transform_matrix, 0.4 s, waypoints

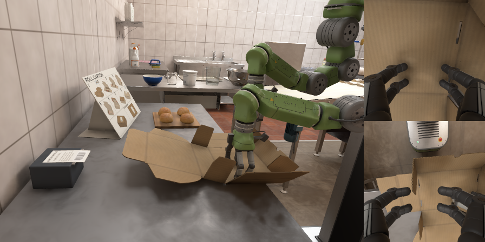R 438 -111 118, 0 4 -100, 8 100 4, 48, tips 18 -32 131, 18 32 131, -18 32 131, -18 -32 130. L 542 62 -6, 1 0 -100, 0 100 0, 66, tips 18 41 142, 18 -41 142, -18 -41 143, -18 41 142. Base. Camera 846 730 404, -14 -93 -33, -99 13 5
right matrix: -0.997 0.078 -0.005 0.438 0.078 0.996 0.038 -0.111 0.008 0.037 -0.999 0.118; gripper: 0.048; thumb: 0.018 -0.032 0.131; index: 0.018 0.032 0.131; middle: -0.018 0.032 0.131; ring: -0.018 -0.032 0.130
left matrix: -1.000 0.002 0.011 0.542 0.002 1.000 -0.004 0.062 -0.011 -0.004 -1.000 -0.006; gripper: 0.066; thumb: 0.018 0.041 0.142; index: 0.018 -0.041 0.142; middle: -0.018 -0.041 0.143; ring: -0.018 0.041 0.142
base: 0.000 0.000 0.000

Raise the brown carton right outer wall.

right matrix: -0.999 0.046 -0.006 0.444 0.046 0.997 0.059 -0.177 0.009 0.058 -0.998 0.098; index: 0.018 0.033 0.131
left matrix: -1.000 0.000 0.002 0.540 0.000 1.000 -0.002 0.063 -0.002 -0.002 -1.000 -0.017; gripper: 0.069; thumb: 0.018 0.041 0.143; index: 0.018 -0.045 0.144; middle: -0.018 -0.040 0.143; ring: -0.018 0.044 0.143
